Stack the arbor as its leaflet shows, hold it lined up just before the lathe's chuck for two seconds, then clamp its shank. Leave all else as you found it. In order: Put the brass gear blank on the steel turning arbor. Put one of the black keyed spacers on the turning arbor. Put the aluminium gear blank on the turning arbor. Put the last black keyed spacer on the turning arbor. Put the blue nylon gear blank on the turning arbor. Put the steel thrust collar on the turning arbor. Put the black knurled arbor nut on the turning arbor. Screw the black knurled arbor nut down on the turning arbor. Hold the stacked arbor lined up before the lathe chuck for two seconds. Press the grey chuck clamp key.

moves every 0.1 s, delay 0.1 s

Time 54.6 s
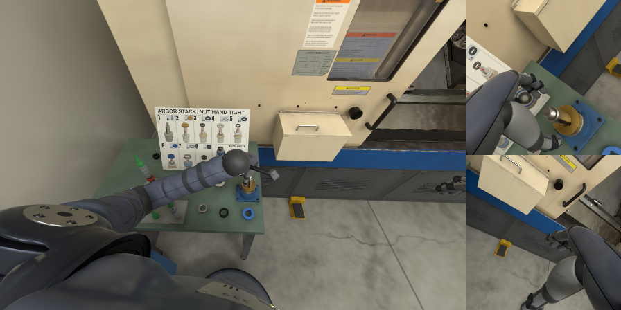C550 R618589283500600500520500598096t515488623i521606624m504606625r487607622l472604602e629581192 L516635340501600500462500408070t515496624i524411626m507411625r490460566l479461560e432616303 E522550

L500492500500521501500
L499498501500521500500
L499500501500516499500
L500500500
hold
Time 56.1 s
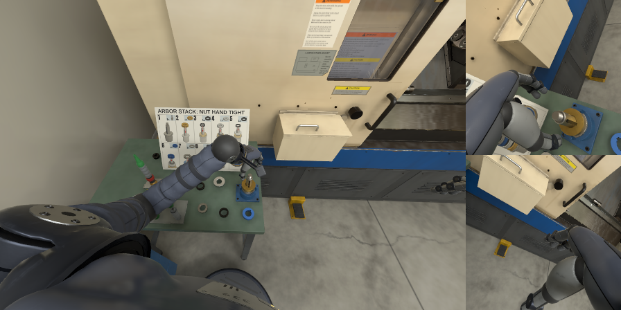C550 R618589283500600500520500598096t515488623i521606624m504606625r487607622l472604602e629581192 L516630340500600500434500425070t515496624i524411626m507411625r490460566l479461560e434621297 E522550

hold
hold
hold
L490498491500509500500t500495500i500504500m500505500
L479496482500518500500
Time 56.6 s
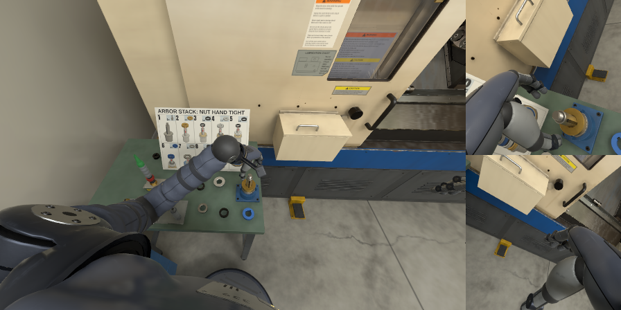C550 R618589283500600500520500598096t515488623i521606624m504606625r487607622l472604602e628581192 L516630339500600500433500426069t515495624i524411626m507411625r490460566l479461560e435622296 E522550

L470494476500524500500i500504500e459491493
L466493473500527500500t500496500m500502500
L465493471500529500500t500499500m500501500
L466495470499529500500
L468508472499527500500
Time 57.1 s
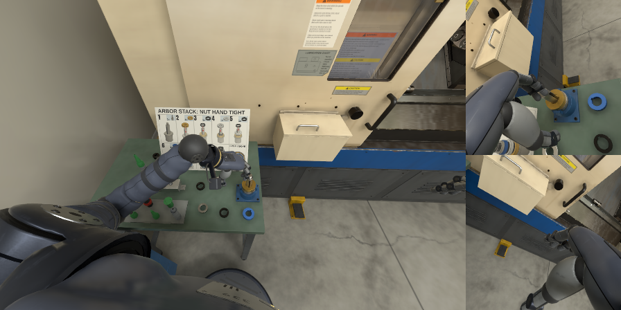C550 R618588283500600500520500598096t515488623i521606624m504606625r487607622l472604602e629581192 L499627326500600501406500465059t515490624i524416626m507416625r490460566l479461560e413615293 E522550

L472524476499523500500
L481539484499515500500e477494474
L491549493499508500500
L498551498
L500547500
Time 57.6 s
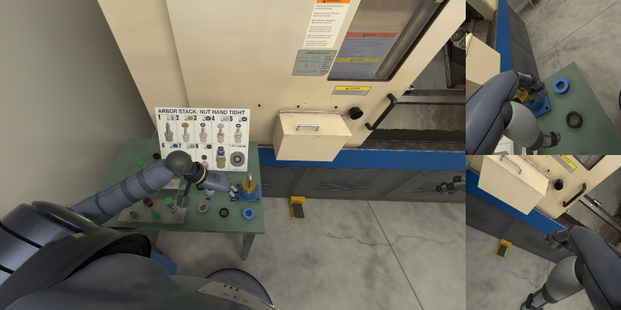C550 R618588283500600500520500598096t515488623i521606624m504606625r487607622l472604602e629581192 L489644317500600500400500494059t515490624i524416626m507416625r490460566l479461560e397609282 E522550

L500538500
L499528500
L499515499
hold
hold
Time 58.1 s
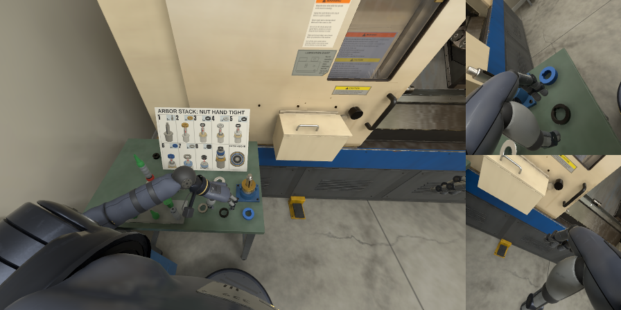C550 R618588283500600500520500598096t515488623i521606624m504606625r487607622l472604602e629581192 L489660317500600500400500494059t515490624i524416626m507416625r490460566l479461560e398612276 E522550

hold
hold
L503511499501500500500t500498500i500502500m500501500
L505521498t500495500m500503500
L504522498t500499500m500501500
L502517500
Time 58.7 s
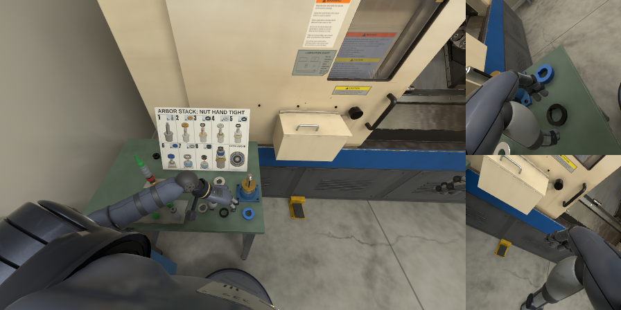C550 R618588283500600500520500598096t515488623i521606624m504606625r487607622l472604602e629581192 L490665316500600500400500494055t515487624i524417626m507418625r490460566l479461560e399614275 E522550

L501514500
L500513500
L500508500
hold
hold
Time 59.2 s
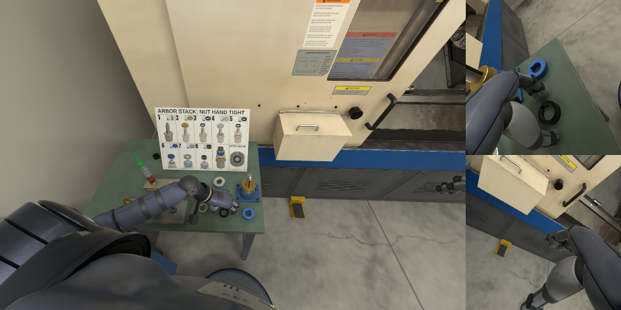C550 R618588283500600500520500598096t515488623i521606624m504606625r487607622l472604602e629581192 L490671316500600500400500494056t515489624i524418626m507418625r490460566l479461560e401616274 E522550

Lt500496500i500504500m500504500
Li500505500m500505500
Lt500495500i500505500m500505500
Lt500496500i500505500m500505500
Lt500496500i500506500m500505500
Lt500496500i500506500m500505500
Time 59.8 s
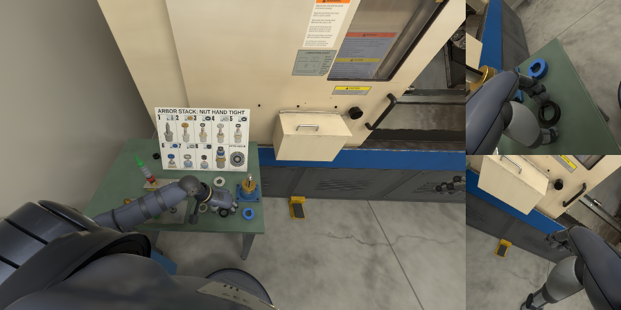C550 R618588283500600500520500598096t515488623i521606624m504606625r487607622l472604602e629581192 L490671316500600500400500494045t515484624i524424626m507425625r490460566l479461560e401616274 E522550

Lt500496500i500506500m500505500
Lt500495500i500506500m500505500
Lt500495500i500506500m500505500
Lt500500499i500501500m500505500
Lt500495499i499504499m500502499
Lt501488498i499506498m500504498r500500498l500499498
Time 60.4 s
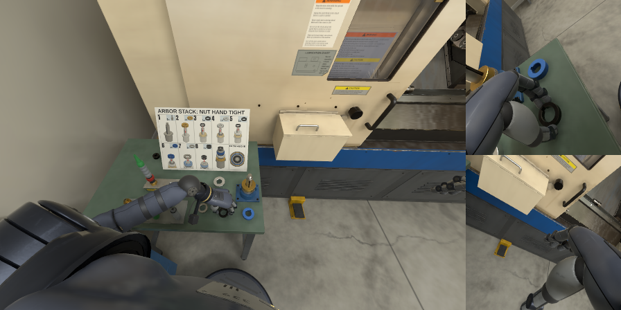C550 R618588283500600500520500598096t515488623i521606624m504606625r487607622l472604602e629581192 L490671316500600500400500494035t515482624i524431626m507433626r490460566l479461560e401616274 E522550

Lt501481496i499509497m499506497r500500497l501500497
Lt502480496i499509497m499507497r500500497l501499497
Li499510498r500500497l501499497
Lt502482496r500500497
Lr500500497l500500498
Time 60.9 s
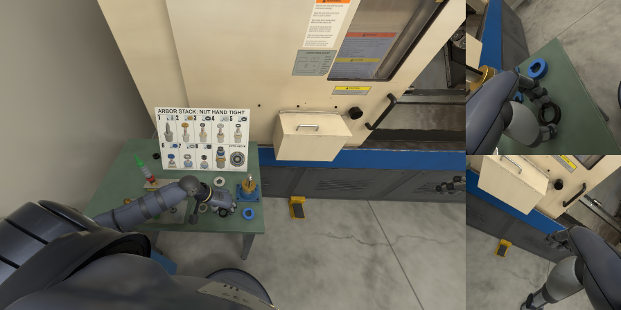C550 R618588283500600500520500598096t515488623i521606624m504606625r487607622l472604602e629581192 L490671316500600500400500494032t515480624i524432625m506433625r490460562l479460555e401616274 E522550

hold
Lr500499497l500500498
L500498500
L500488500500501500500e499499500
L500476500500503500500r499499498l500499498
L500469499500512500500
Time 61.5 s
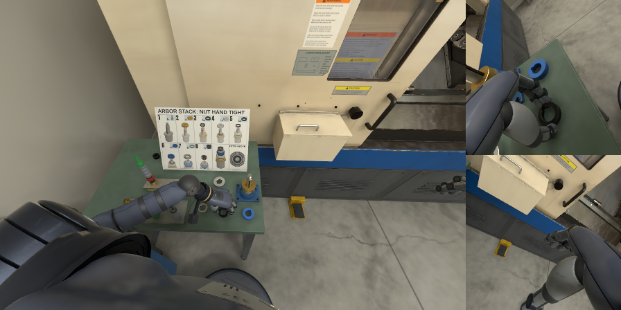C550 R618588283500600500520500598096t515488623i521606624m504606625r487607622l472604602e629581192 L490669316500600500400500495032t515479624i524432626m506433625r490459558l479460553e401616274 E522550

L500465500500522500500
L500464501500527500500r500498499l500499500
L500464501500529501500
L500464499500529501500
L500463500500529500500
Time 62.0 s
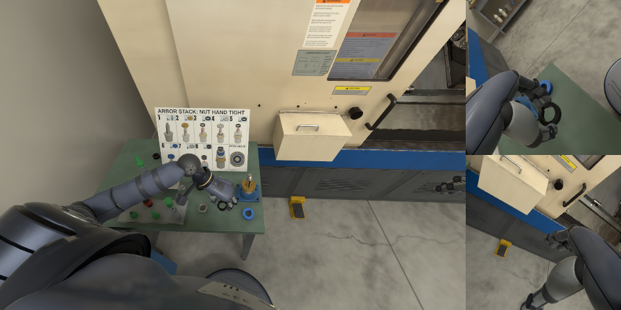C550 R618589283500600500520500598096t515488623i521606624m504606625r487607622l472604602e629581192 L490651316500600501405500532032t515479624i524432626m506433625r490457556l478458551e401609288 E522550

L500463500499529500500
L500464500499529500500
L502467501499529500500
L505470504500530501500
L510477508500530501500e529482537
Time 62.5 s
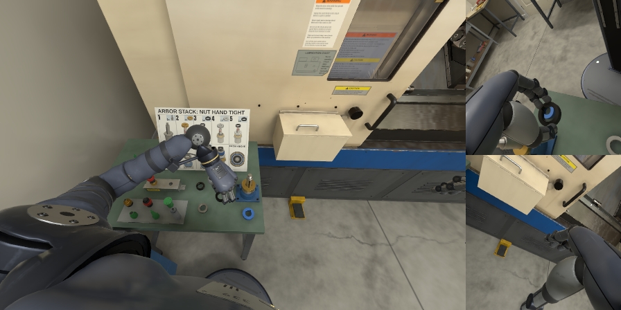C550 R618589283500600500520500598096t515488623i521606624m504606625r487607622l472604602e629581192 L490633316500600501435500576032t515479624i524432626m506433625r490457556l478458551e409604304 E522550

L516486512499529500500e529472540
L521495518499528500500e534471538
L525501521500529500500e540472534
L527505523500529500500e544471531
L527505523500528500500e546470526
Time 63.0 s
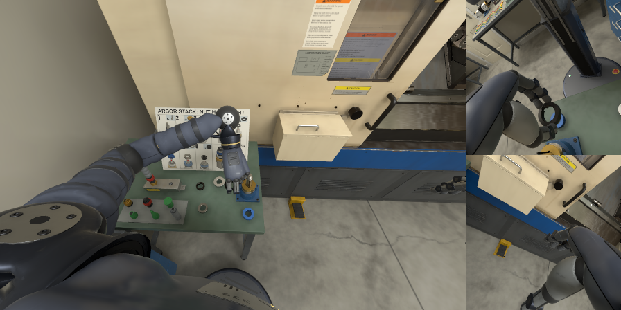C550 R618589283500600500520500598096t515488623i521606624m504606625r487607622l472604602e629581192 L499626324500600500484500599032t515479624i524432626m506433625r490457556l478458551e427592324 E522550

L527505523501528500500e548467522
L527505523501528500500e550466517
L523505520500525500500e545470511
L518503516500520500500e537476506
L510501509501511500500e520487502
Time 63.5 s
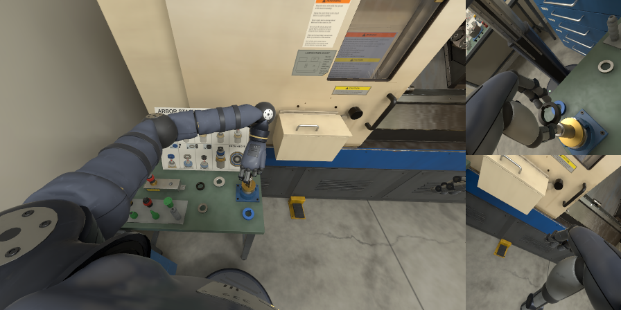C550 R618589283500600500520500598096t515488623i521606624m504606625r487607622l472604602e628581192 L513630336500600500534501594032t515479624i524432626m506433625r490457556l478458551e452575334 E522550

L503500503t501482496i498511497m501506498e505496500
Le500499500
hold
L500501500
L501509500500501499500e500499500
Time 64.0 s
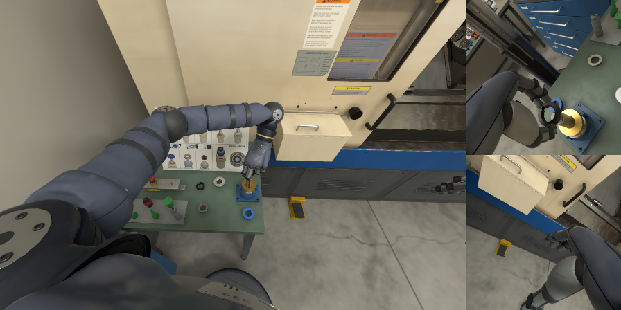C550 R618589283500600500520500598096t515488623i521606624m504606625r487607622l472604602e629581192 L516630338500600500543500590032t514479624i524432626m507433625r490457556l478458551e458572335 E522550

L501516500e501498500
L500516500e500500499
L499513499e501503499
L499512499
L500512500t503482496m499507498
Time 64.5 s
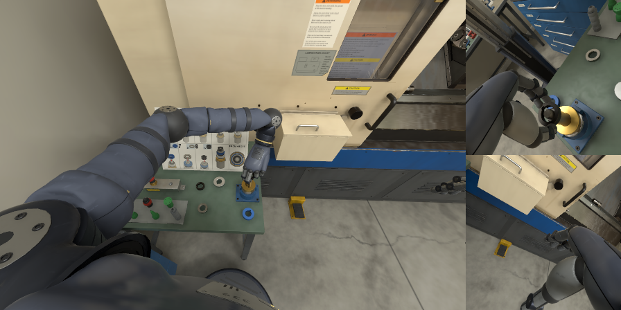C550 R618589283500600500520500598096t515488623i521606624m504606625r487607622l472604602e629581192 L516637338500600500544499590032t514479624i524432626m507433625r490457556l478458551e459572335 E522550

L500512500
L500515500
L500519500
L499522501
L499519501
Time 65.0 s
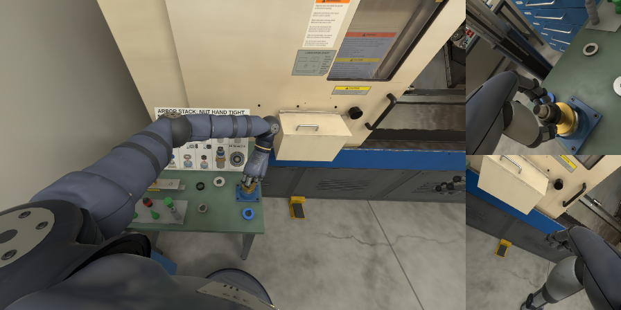C550 R618589283500600500520500598096t515488623i521606624m504606625r487607622l472604602e628581192 L516645338500600500544500590032t515479624i524432626m506433625r490457556l478458551e460576333 E522550

L499515500
L499508500
hold
hold
R499500501 Lt501491499i499506499m500503499
Lt500499500i501500500m500501500
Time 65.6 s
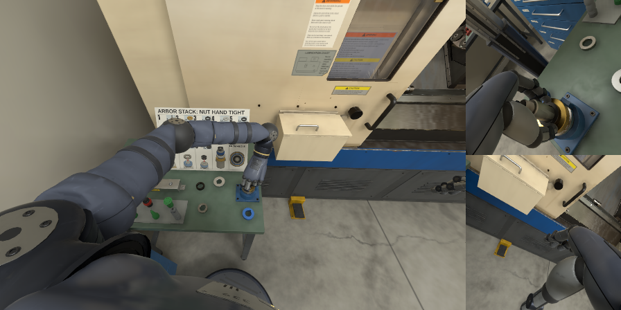C550 R618589283500600500520500598096t515488623i521606624m504606625r487607622l472604602e629581192 L516651338500600500544500590032t515480624i524432626m506433625r490457556l478458551e462579332 E522550

Lt500501500i500498500m500498500
Lt500502500i500497500m500497500
Lt501503500i500496500m500496500
R500500499 L500500500t501507500i500489500m500490500r500501502l500501501
Lt501514500i500479499m500483500r500504504l501502505
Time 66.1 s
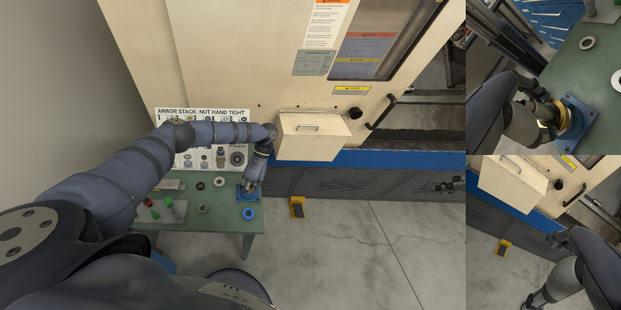C550 R618589283500600500520500598096t515488623i521606624m504606625r487607622l472604602e629581192 L516651339500600500544500590038t514483624i524430625m506429625r490457556l478458551e462579332 E522550

Lt500513500i500481499m500483500r500501505l500501503
Lt500508500i500490500r500501503l501502503
Li500498500r500499504l501502503
hold
Li500501500r500500503
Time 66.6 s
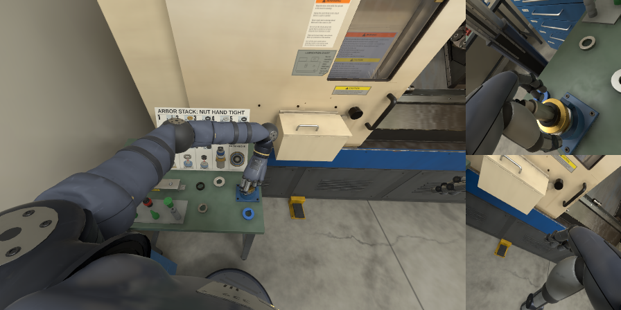C550 R618589283500600500520500598096t515488623i521606624m504606625r487607622l472604602e628582192 L516651338500600500544499590073t515497624i524408625m506410625r490459562l479461556e462579332 E522550

Lr500500502l500500501
hold
L500493500r500501501l500499501
L500480500r500501501
L500467500l500499501e491482506
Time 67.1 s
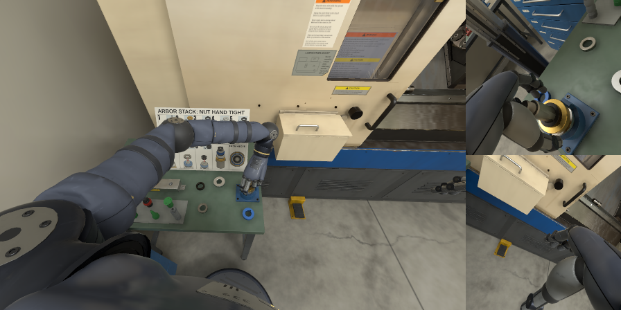C550 R618589283500600500520500598096t515488623i521606624m504606625r487607622l472604602e628582192 L516649338500600500544499590073t515497624i524409625m506410625r490459565l479461559e461579332 E522550

R499499500 L500459500e491477507
L491466503500495500500
L478483509500488500500
L465502516499481500500
L458516520499476499500
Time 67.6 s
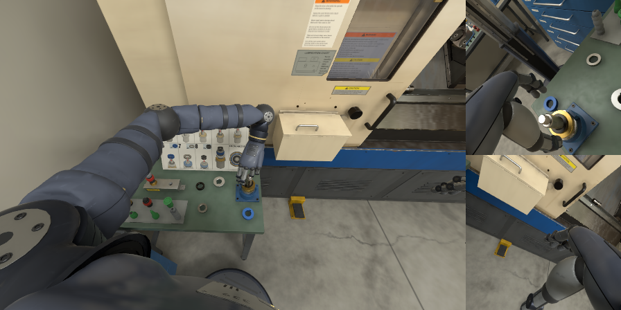C550 R618589283500600500520500598096t515488623i521606624m504606625r487607622l472604602e628581192 L510634341501600501533499594073t515497624i524409625m506410625r490460566l478461559e453571336 E522550

L454524521499473500500e452508493
L454527520500472500500e456507492
L461530518500472500500
L471535514500473500500
L481536509500476500500
